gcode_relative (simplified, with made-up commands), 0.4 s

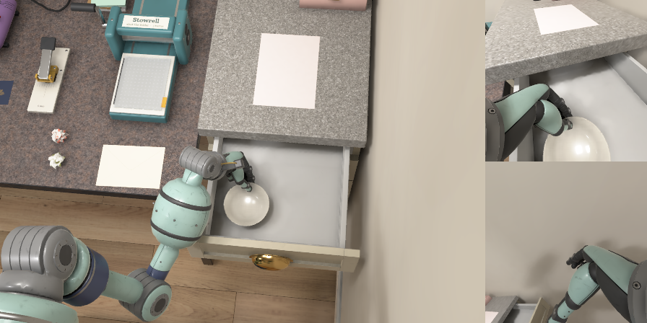R 447 -74 476, 6 86 -51, 100 -8 -1, 96, tips 15 -12 123, 21 106 124, 4 106 125, -13 107 122. L 364 542 49, 41 -34 -85, 0 -93 37, 0, tips 15 -42 124, 23 -53 125, 6 -53 124, -10 -40 63. Camera 501 -22 1455, -10 40 -91, 99 11 -6

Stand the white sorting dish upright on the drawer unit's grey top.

T2 G91 G1 X-0.2 Y0.4 Z46.0
T2 M100 (ring) 0.0 -0.5 -2.9
